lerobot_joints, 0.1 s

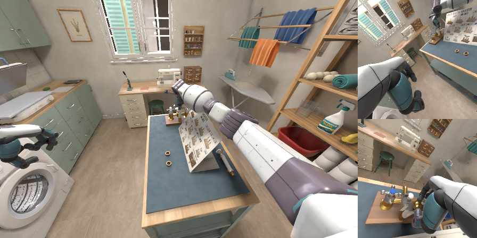R joints 80 18 -63 49 33 -72 56, 980 -192 188, 0 -1 -100, 90 -43 0, 9, tips 22 36 133, 27 76 135, 9 55 79. L joints 100 96 -85 130 83 -60 19, 483 421 343, -1 0 -100, -95 30 1, 17, tips 24 -32 133, 25 -85 135, 8 -54 93. Torso joints 562. Base. Camera 123 -16 708, 79 -15 -59, -18 -98 0
{"right_j1.pos": 80.2, "right_j2.pos": 17.8, "right_j3.pos": -62.6, "right_j4.pos": 49.4, "right_j5.pos": 32.7, "right_j6.pos": -72.0, "right_j7.pos": 55.6, "right_grip.pos": 8, "right_thumb_x.pos": 22.4, "right_thumb_y.pos": 36.1, "right_thumb_z.pos": 133.3, "right_index_x.pos": 27.1, "right_index_y.pos": 76.2, "right_index_z.pos": 135.0, "right_middle_x.pos": 8.9, "right_middle_y.pos": 55.2, "right_middle_z.pos": 78.9, "left_j1.pos": 99.9, "left_j2.pos": 96.0, "left_j3.pos": -85.3, "left_j4.pos": 129.6, "left_j5.pos": 83.0, "left_j6.pos": -59.6, "left_j7.pos": 18.5, "left_grip.pos": 14, "left_thumb_x.pos": 24.4, "left_thumb_y.pos": -32.1, "left_thumb_z.pos": 133.0, "left_index_x.pos": 25.4, "left_index_y.pos": -84.6, "left_index_z.pos": 135.0, "left_middle_x.pos": 8.5, "left_middle_y.pos": -54.2, "left_middle_z.pos": 92.6, "t1.pos": 561.6, "forward.pos": 0.0, "left.pos": 0.0, "turn_left.pos": 0.0}

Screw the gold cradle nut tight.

{"right_j1.pos": 80.3, "right_j2.pos": 17.7, "right_j3.pos": -62.5, "right_j4.pos": 49.0, "right_j5.pos": 33.4, "right_j6.pos": -71.7, "right_j7.pos": 54.2, "right_grip.pos": 8, "right_thumb_x.pos": 22.4, "right_thumb_y.pos": 35.4, "right_thumb_z.pos": 133.0, "right_index_x.pos": 26.7, "right_index_y.pos": 76.9, "right_index_z.pos": 134.6, "right_middle_x.pos": 8.9, "right_middle_y.pos": 54.4, "right_middle_z.pos": 79.8, "left_j1.pos": 99.8, "left_j2.pos": 96.0, "left_j3.pos": -85.3, "left_j4.pos": 129.5, "left_j5.pos": 83.0, "left_j6.pos": -59.6, "left_j7.pos": 18.5, "left_grip.pos": 15, "left_thumb_x.pos": 24.5, "left_thumb_y.pos": -32.7, "left_thumb_z.pos": 133.4, "left_index_x.pos": 25.2, "left_index_y.pos": -85.0, "left_index_z.pos": 134.6, "left_middle_x.pos": 8.5, "left_middle_y.pos": -54.0, "left_middle_z.pos": 92.3, "t1.pos": 561.7, "forward.pos": 0.0, "left.pos": 0.1, "turn_left.pos": 0.0}
